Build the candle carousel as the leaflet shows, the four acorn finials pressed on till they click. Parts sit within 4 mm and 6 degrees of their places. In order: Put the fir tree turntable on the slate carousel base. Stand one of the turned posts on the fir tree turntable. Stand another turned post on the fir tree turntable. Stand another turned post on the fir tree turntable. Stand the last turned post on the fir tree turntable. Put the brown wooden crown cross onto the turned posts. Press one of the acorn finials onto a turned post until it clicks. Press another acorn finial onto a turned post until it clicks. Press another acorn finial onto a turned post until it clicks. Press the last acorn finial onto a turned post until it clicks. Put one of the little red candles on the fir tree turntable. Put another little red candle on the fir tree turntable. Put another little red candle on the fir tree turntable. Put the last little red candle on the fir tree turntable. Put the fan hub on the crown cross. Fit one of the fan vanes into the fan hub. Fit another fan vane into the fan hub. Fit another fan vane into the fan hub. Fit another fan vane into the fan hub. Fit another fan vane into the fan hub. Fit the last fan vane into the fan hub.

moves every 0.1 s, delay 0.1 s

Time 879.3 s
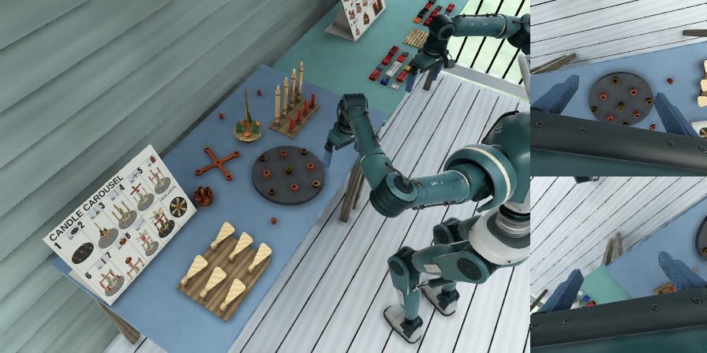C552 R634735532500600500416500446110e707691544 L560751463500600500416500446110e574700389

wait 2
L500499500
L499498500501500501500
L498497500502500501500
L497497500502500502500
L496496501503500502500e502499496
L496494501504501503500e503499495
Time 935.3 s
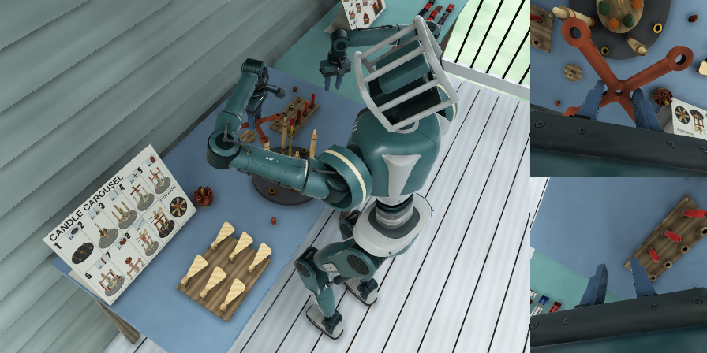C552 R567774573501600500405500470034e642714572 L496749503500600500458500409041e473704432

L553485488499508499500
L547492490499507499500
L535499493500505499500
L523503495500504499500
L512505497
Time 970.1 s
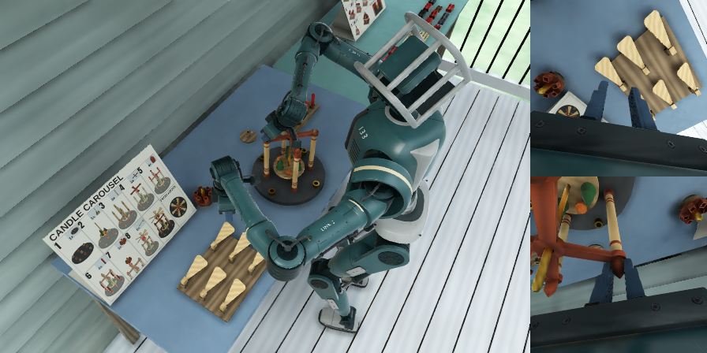C552 R501759493464587534433501426017e543698545 L472773423500600500505500400032e512723360

hold
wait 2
R500502500
R500504500500500500515
hold
hold
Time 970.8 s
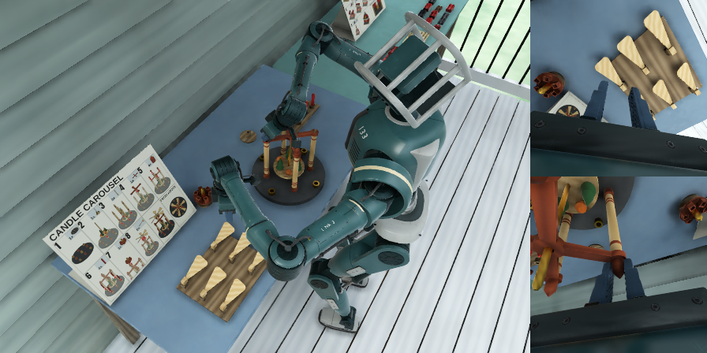C552 R501760493464587534433501426024e542698545 L472773423500600500505500400032e512723360

hold
R501499500
R502493498
R504485496
R506481494
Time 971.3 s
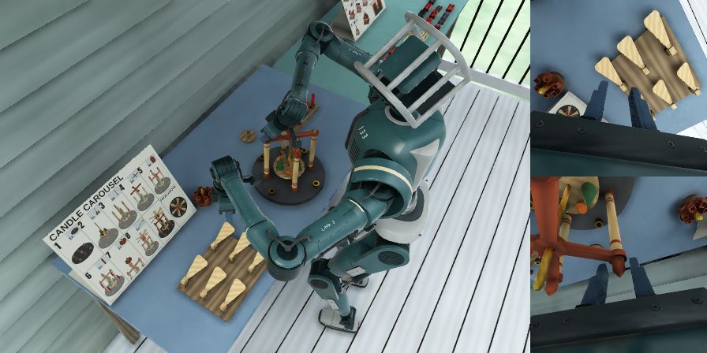C552 R502758493464587534433501426032e543697545 L472773423500600500505500400032e512723360

R507481496500500500514
R504482506499500499500
R501485521498500498500
R500493539497500497500
R501502552496500496500e525507545
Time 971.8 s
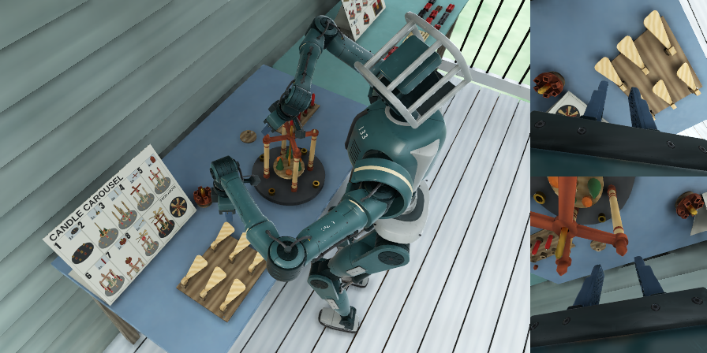C552 R504748497465588532433500426046e548694553 L472773423500600500505500400032e512723360

R501508559496500495500e530511548
R501511560496500495500e533515546
R501513560496500495500
R502513560496500495500
R504514560496501495500
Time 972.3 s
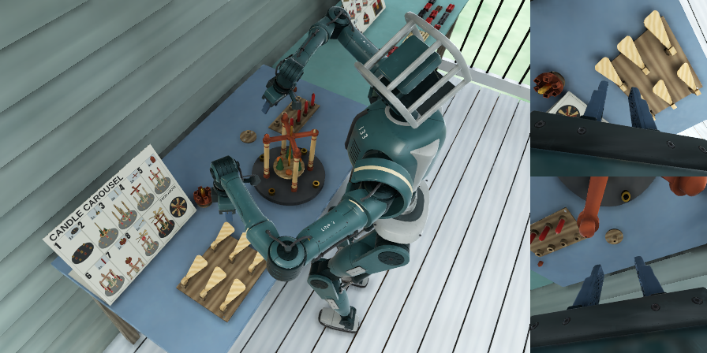C552 R504754528473593525433500426046e566703576 L472773423500600500505500400032e512723360

R506517560496501495500
R508519558496500495500e537515524
R510521557496500495500
R513522556496500495500
R515525555496500495500
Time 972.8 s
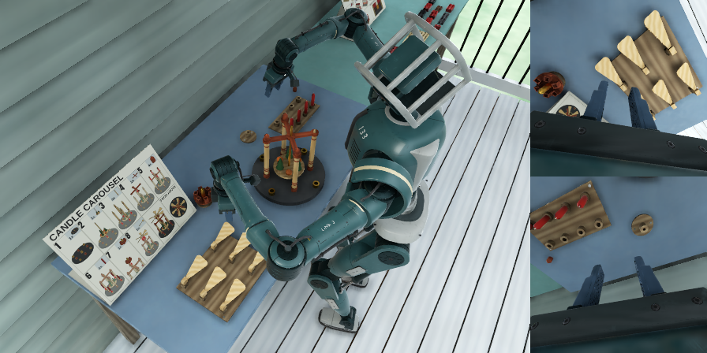C552 R509763559482597517433501426046e585712589 L472773423500600500505500400032e512723360

R516526553496500496500
R518528552496500496500
R521530551496500496500e525511506
R522532549497500496500
R522532548497500496500
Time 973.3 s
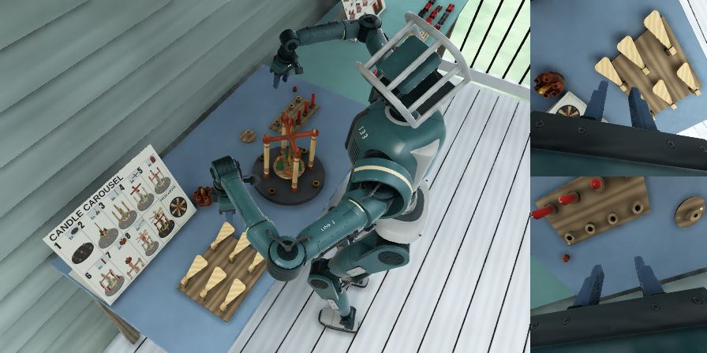C552 R518779587490599509433500426046e599720593 L472773423500600500505500400032e512723360

R523532547496500495500
R523532548496501495500
R522531547497500496500
R521529541497500497500
R517525534498500497500e497505500
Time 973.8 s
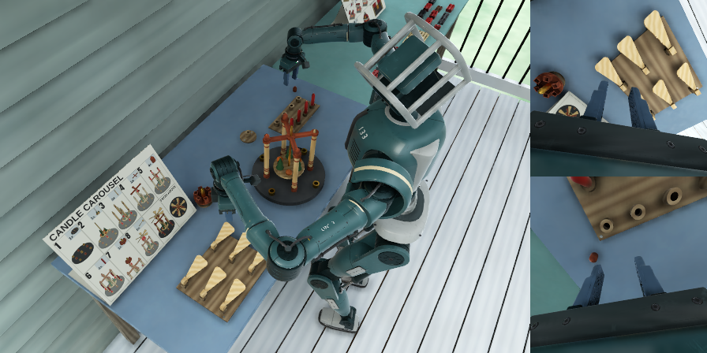C552 R531795612498600502433500426046e603726594 L472773423500600500505500400032e512723360

R512519524499500498500e494503500
R506514515499500499500
R504510507
R501507503
hold
